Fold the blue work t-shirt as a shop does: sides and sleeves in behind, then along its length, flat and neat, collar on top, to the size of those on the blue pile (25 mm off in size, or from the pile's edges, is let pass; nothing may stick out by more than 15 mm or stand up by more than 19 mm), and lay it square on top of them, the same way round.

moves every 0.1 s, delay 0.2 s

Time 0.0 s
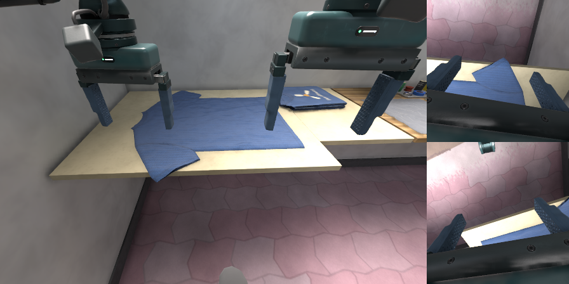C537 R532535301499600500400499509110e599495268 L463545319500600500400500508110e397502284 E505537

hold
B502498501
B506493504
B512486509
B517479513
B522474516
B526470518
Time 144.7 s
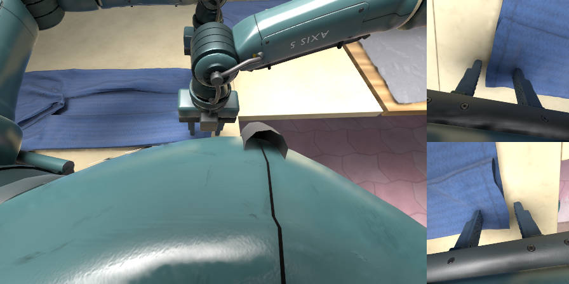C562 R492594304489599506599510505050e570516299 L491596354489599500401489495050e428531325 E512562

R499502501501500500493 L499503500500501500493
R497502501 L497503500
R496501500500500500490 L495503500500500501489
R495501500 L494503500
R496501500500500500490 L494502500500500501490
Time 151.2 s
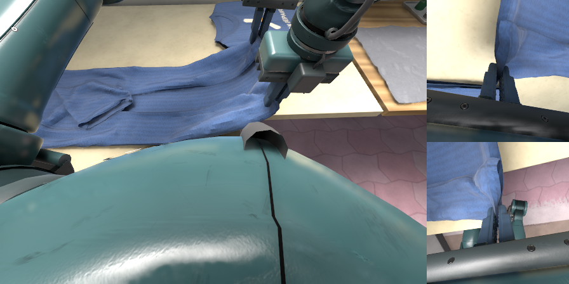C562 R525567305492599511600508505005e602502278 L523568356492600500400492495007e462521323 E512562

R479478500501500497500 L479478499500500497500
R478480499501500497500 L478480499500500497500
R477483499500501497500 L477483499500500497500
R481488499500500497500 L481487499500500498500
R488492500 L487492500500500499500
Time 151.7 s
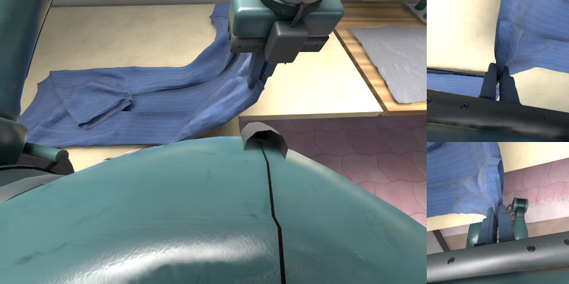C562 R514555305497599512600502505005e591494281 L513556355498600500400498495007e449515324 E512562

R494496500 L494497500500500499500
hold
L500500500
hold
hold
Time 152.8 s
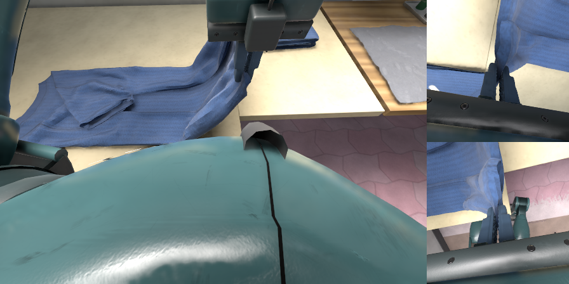C562 R509552305499599512600500505005e584491282 L508553355500600500400500495007e442514323 E512562

B495520500
B494522500
B493525500
B493528500
B492530500
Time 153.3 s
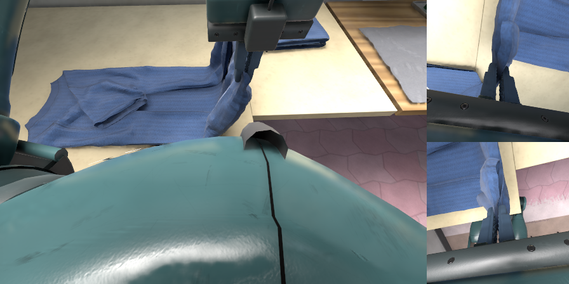C562 R509552305499599512600500505005e584491282 L508553355500600500400500495007e442514323 E512562

B492532501
B491534501
B491536500
B490537500
B490538500
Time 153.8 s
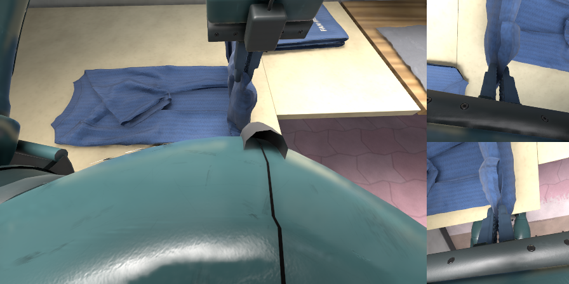C562 R509552305499599512600500505005e584491282 L508553355500600500400500495007e442514323 E512562

B490539500
B490540500
B490540500
B489540500
B489539500
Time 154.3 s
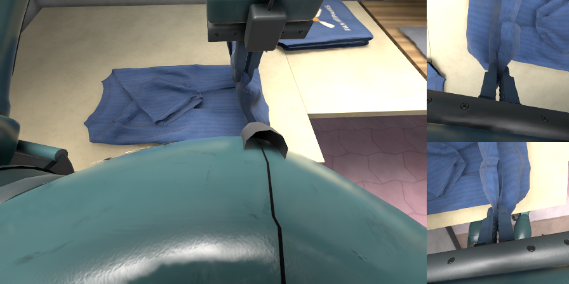C562 R509552305499599512600500505005e584491282 L508553355500600500400500495007e442514323 E512562

B490539500
B491538501
B491537501
B491535500
B491533500
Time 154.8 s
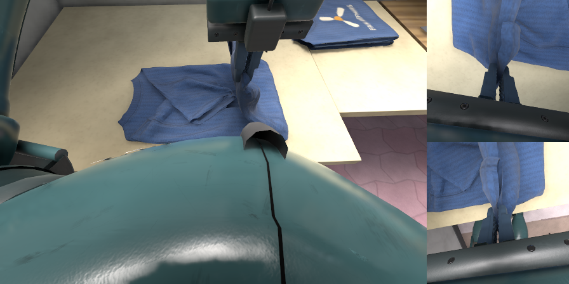C562 R509552305499599512600500505005e584491282 L508553355500600500400500495007e442514323 E512562

B491531500
B492529500
B493527500
B494525500
B495522500
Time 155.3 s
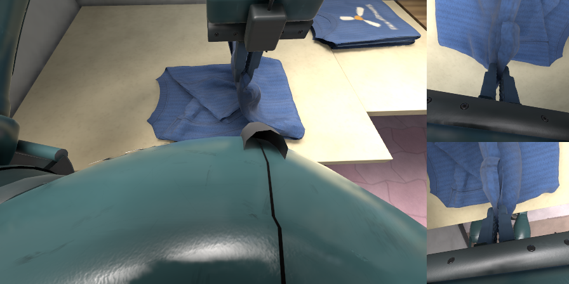C562 R510552305499599512600500505005e584491282 L508553355500600500400500495007e442514323 E512562

B495519500
B496515500
B497512500
B498509500
B498506500
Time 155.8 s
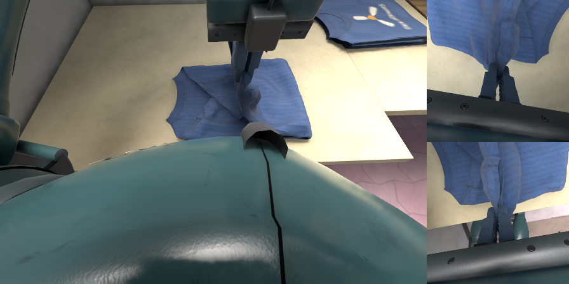C562 R510552305499599512600500505005e584491282 L508553355500600500400500495007e442514323 E512562

hold
hold
hold
hold
hold
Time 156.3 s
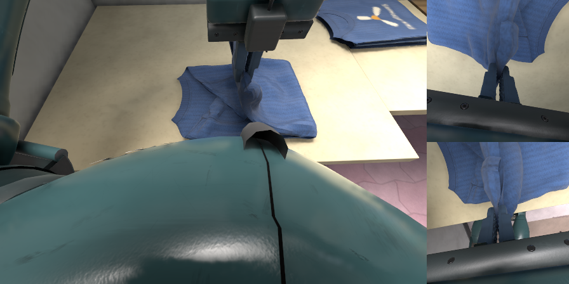C562 R509552305499599512600500505005e584491282 L508553355500600500400500495007e442514323 E512562

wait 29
R499501500 L499501500
R497503500 L497503500
R495507500500500499500 L495507500
R493510500 L493510500500500499500
R490513500500500499500 L490513500
R488515501 L487516501500500498500
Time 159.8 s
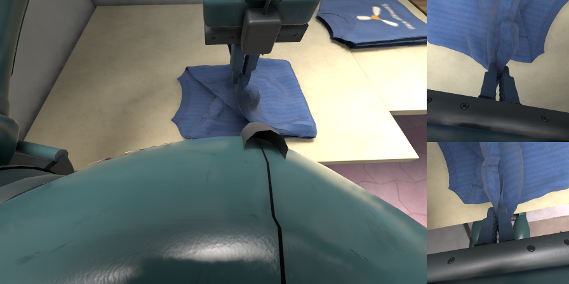C562 R508554305499599512600500505005e583492283 L507555355500600500400500495007e441515324 E512562

R487518501500500498500 L487518501
R487519500500501498500 L487519501500500499500
R487520500 L488520500500500499500
R488520501501500499500 L487521500500500499500
R488521501 L488520501500500499500
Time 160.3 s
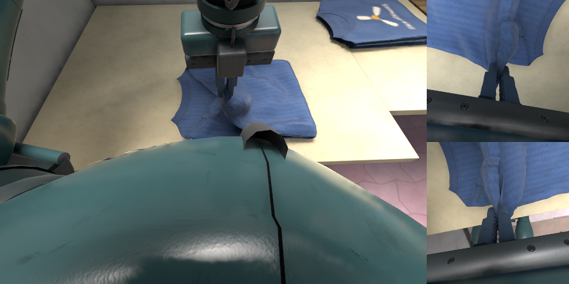C562 R502562305502599512600497505005e575493287 L501563355502600500400502495007e433520324 E512562

R488521500500500499500 L488520501500500499500
R489521501 L489521501500500499500
R490521501500500499500 L489522501500500499500
R491522501 L491522501
R491521500 L491522500
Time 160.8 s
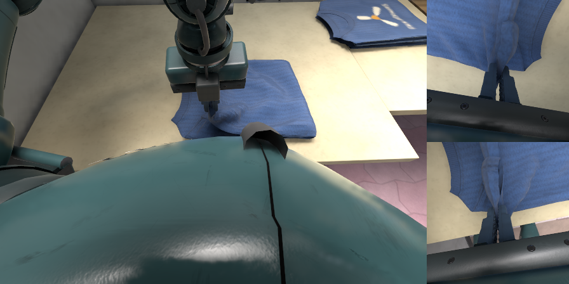C562 R496573305504599512600496504005e566498292 L494575356504600500400504495007e425526323 E512562

R492521500 L492521501
R493520500 L493520501
R495517500 L496517500500500499500
R497513500 L497514500
R498509500 L497509500
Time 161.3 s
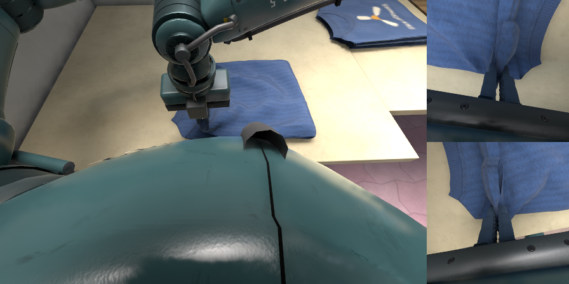C562 R491585306505599512600495504005e559503295 L490586356505600500400505495007e420532323 E512562

R498506500 L498506500
R499503500
hold
hold
hold
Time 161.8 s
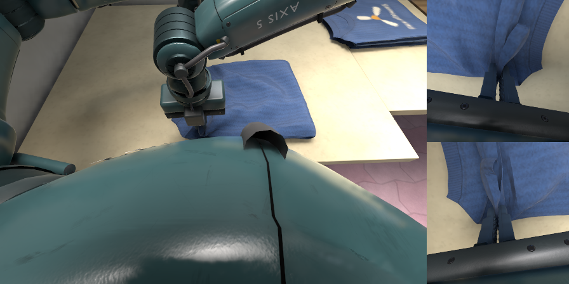C562 R490589306504599513600495504005e557505297 L488591356505600500400505495007e419534322 E512562

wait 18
L500501500
R500501500500500500510 L500503500500500501508
R498502500 L498503500
R496502499499500501519 L496502500500500502512
R495501499499500502500 L494501500500500502500
R494501500500500503500 L494501500500500502500
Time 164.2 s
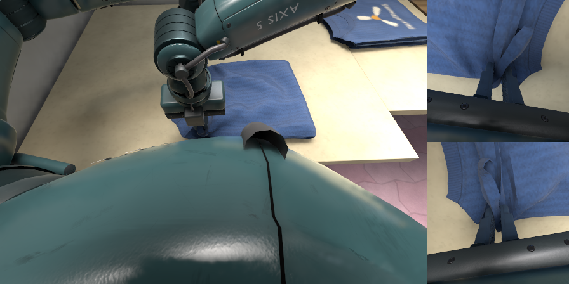C562 R490590306504599513600495504015e557505297 L488591356504600500400504495015e419534322 E512562

R492501500500500503500 L492501500500500503500
R489501500500500503500 L489501500
R486501500 L487501499500500502500
R484501499500500502500 L484500499500500502500
R484500499500500502500 L484500500500500503500
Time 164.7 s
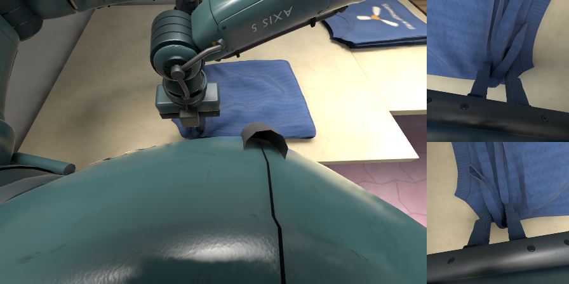C562 R486590305500599512600500504024e556507297 L484592356500600500400500495024e417534322 E512562

R484500500500500503500e489499499 L484500500500500503500
R484500499500500503500e489500499 L484500499499500503500e491495496
R485500499 L484500499
R486500499500500502500 L486500500500500502500
R487500500500500503500 L487500499500500502500
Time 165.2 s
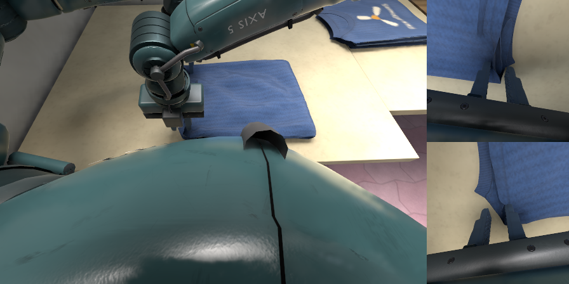C562 R477590305496599512600504504024e550508297 L476592355496600500400496496024e413533320 E512562

R490498500 L490498499500500502500
R492494500 L492495500
R496489500 L496490500
R500486500500500499512 L500485500500500500512
R504484501500500498500 L504483500500500498500
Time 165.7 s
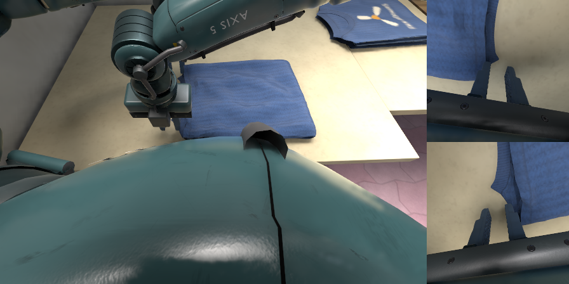C562 R471589305493599512600507504024e546509297 L470591355493600500400493495024e409531318 E512562

R507484500500500497519 L507484501500500496521
R510488500500500496500 L510488501500500495500
R511491501500500495500 L511491500500500496500
R507496500 L507496500
R502499500 L503499500500500499500
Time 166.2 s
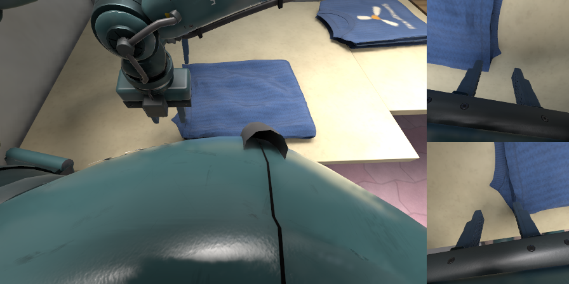C562 R474582305497599512600503505048e548505296 L472583355498600500400498496047e409529318 E512562

hold
L500500500
hold
R502501500500500499500 L501501501500500499500
R505503500500500499506 L503503502500500499505
R508506499499500498500 L506505504499500498500
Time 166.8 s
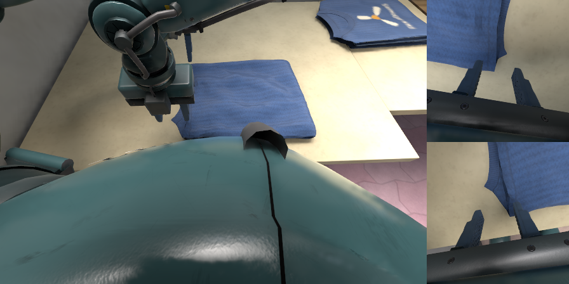C562 R475581305500599512600500504048e548504296 L474582355500600500400500496047e409529318 E512562

R511508499498500497506 L509507505499500497504
R512509499497500496500 L510509506499500496500
R512510499497500496505 L509511505498500495504
R510511499497500496500 L508511504498500495500
R507511499497500496500 L506511503498500496500
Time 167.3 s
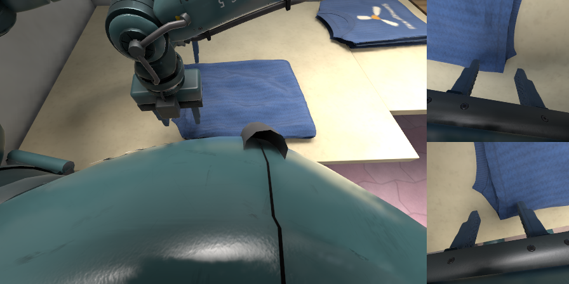C562 R480584304505600509600495505064e549505296 L478586358505600498400505496060e411531319 E512562

R504511500498500497500 L504510502499500496500
R502511500499500498500 L502510501
R501510499499500499500 L500510500500500499500
R500509499499500499503 L500509500
R500507500500500500500 L500507500
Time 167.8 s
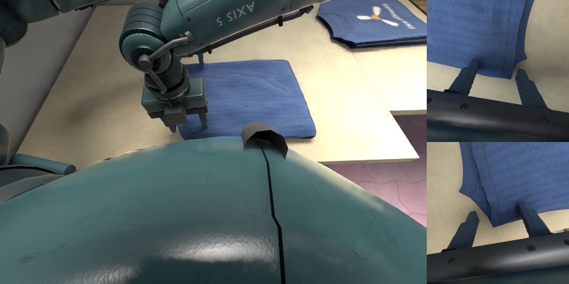C562 R483590304510599505599490505065e548508297 L480591359511599496401511495060e412535320 E512562

R500504500 L500504500
R500502500 L500502500
hold
hold
hold
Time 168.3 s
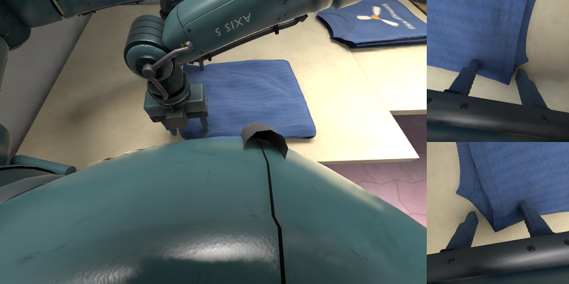C562 R483593304510599504599490505068e548510298 L480594359511599496401511495060e412536320 E512562

L500501500
R500501500 L500502500
R500502500 L500503500
R500503500 L500503500
R500503500 L500504500
R500503500 L500504500
R500503501 L500504500
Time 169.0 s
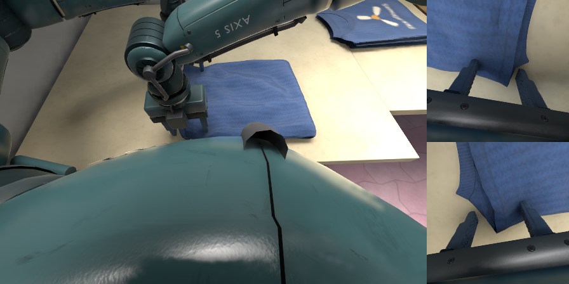C562 R483594304510599505599490505068e547510298 L480595359512599496401511495060e412537320 E512562

R500504501
hold
hold
hold
R500502500
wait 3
L500503500
R500503500500500500495 L500503500500500499497
R501503500 L501503500
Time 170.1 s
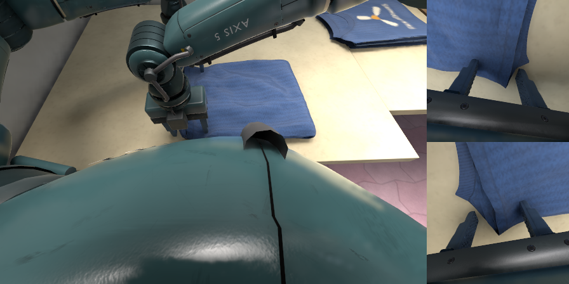C562 R483594304510599505599490505068e547511298 L480595359511599496401511495060e412537320 E512562

R503502500500500499495 L502504500500500499495
R504502500 L503504500
R503503500500500499494 L504503500499501499494
R504503501 L504503500499501498500
R504503500499500498495 L503503500500500498496
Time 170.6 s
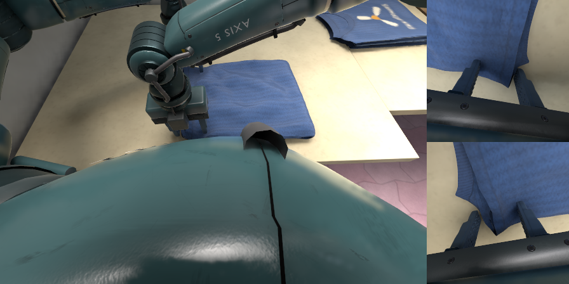C562 R484594304511599505599489505055e547510298 L481595359512599496401512495050e412537320 E512562

R504503500 L503504500
R503503500500500499495 L503504499500500499495
R504503500500500498500 L504504499499500498500
R504503500500500498495 L504504500499500498495
R504503500500500498500 L504504500
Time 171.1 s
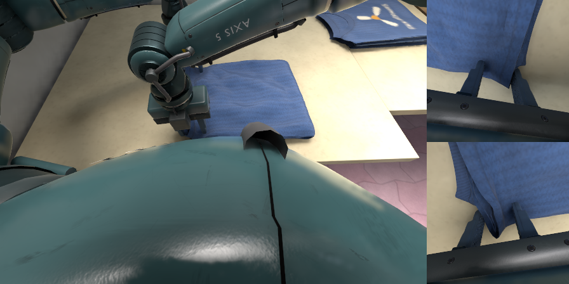C562 R485594304513599505599487505044e547510298 L482595359514599496401514495041e412537320 E512562

R504503501500500498495 L504504500500500498495
R505503501 L504503500500500497500
R504503500500500498495 L503503500500500497496
R505503500500500497500 L504504500
R503502500500500497495 L504504500500501498495
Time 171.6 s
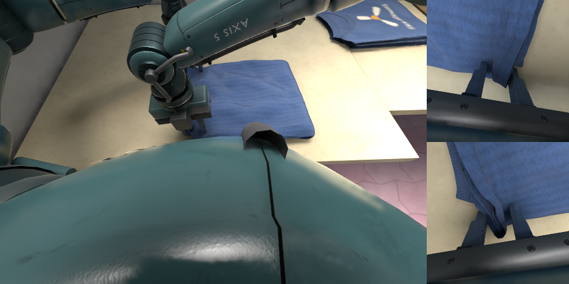C562 R487594304516599505599484504032e547510298 L483595359518598496402518495030e412538320 E512562

R504503500500500497500 L504503500500501497500
R503503500500500497495 L503503500500500496496
R504503500500500496500 L503504500500500496500
R503503500499500496494 L502504500500500497495
R504503500499500497500 L503504500500500497500
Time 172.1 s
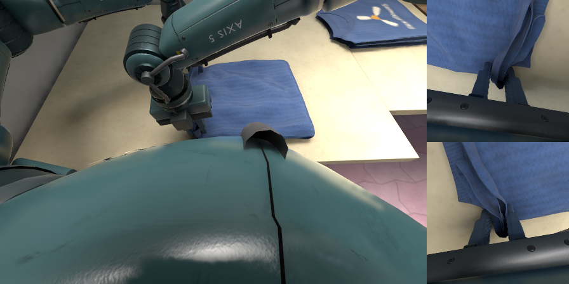C562 R488594305522597506597478504023e545509298 L485595359523597497403523496022e411539319 E512562

R503503500500500498494 L503504500499500498494
R504503500 L504504500
R503504500500500500494 L503504500500500500494
hold
R502503500499500500494 L501505500500500500494
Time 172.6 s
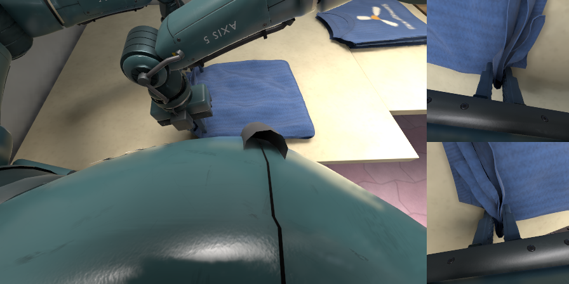C562 R489594305526596506596474504013e544509297 L486595359527596496404527495012e410540319 E512562

hold
R501503500499500500495 L499505500500500501495
R501503500500500500495
L498505501
hold
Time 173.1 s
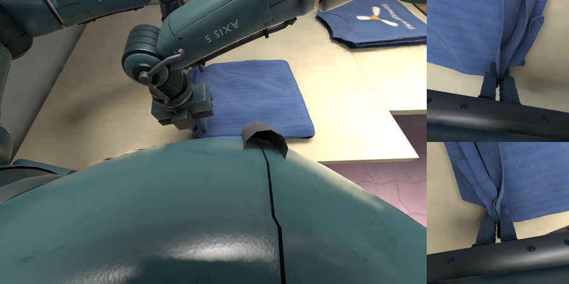C562 R490594305526596505596474504009e544509298 L486594359527596496404527496007e410540319 E512562

hold
L498504501
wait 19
R501501499 L499503501
R501499500499499499500 L499500500
R501494500 L499495500500500500500
R501489500500499499500 L500490500
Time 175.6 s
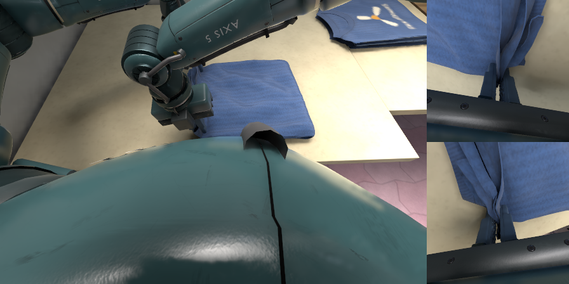C562 R490594305526596506596474504008e544509297 L486594359527596496404527496007e410540319 E512562

R502483500500499498500 L501485501500499499500
R502479500500499498500 L503480500
R503478501500499499500 L504478500499499500500
R504478500 L505478500
R506478500499500501500 L505479500
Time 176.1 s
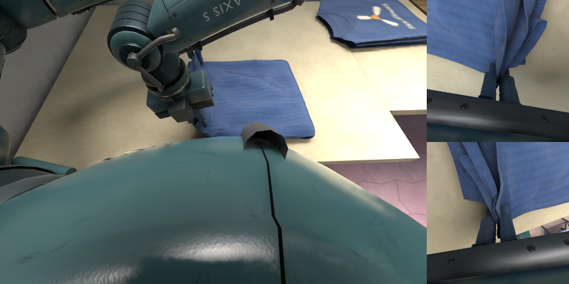C562 R491586305529596506596471506008e545505296 L487586359528596496404528494006e410537319 E512562

R506478500 L506478500499501501500
R508478500 L508478500
R508479500 L509479501
R509479501499500501500 L509480500499500501500
R510479501 L510479500
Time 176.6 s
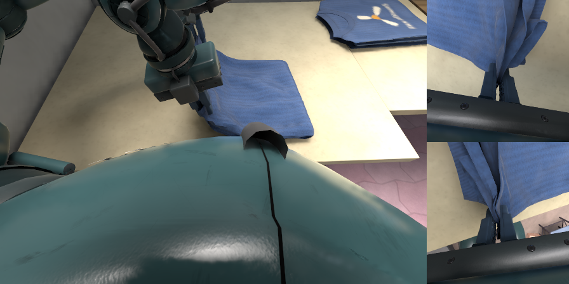C562 R494574305528596505596472506008e550499294 L490575359527596495404527494006e414532320 E512562

R512480501 L511480500
R512481500 L511481501
R511484500 L511484501499500501500
R509488500499500501500 L509487501
R506491500 L506492500
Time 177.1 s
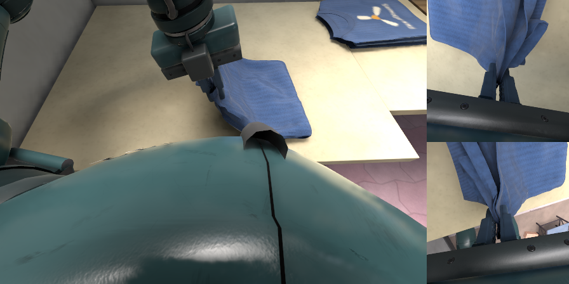C562 R500563305527596504596473507008e558495291 L496564359526596494404526494006e420527322 E512562

R504494500 L503495500
hold
hold
L500500500
hold
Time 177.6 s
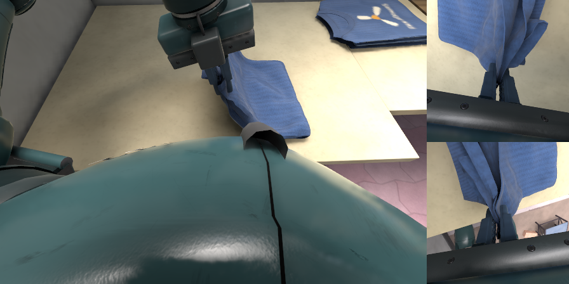C562 R502560305526597504596474507008e562493290 L499561360525597493403525494006e424525323 E512562

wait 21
R500497500e500496500 L500497500e500494500
R500491500e500490500 L500491500e500488500
R500484500e500483500 L500484500e500482500
R500478500e500479499 L500478500e500479500
R500473500e500477498 L500473500e501476500
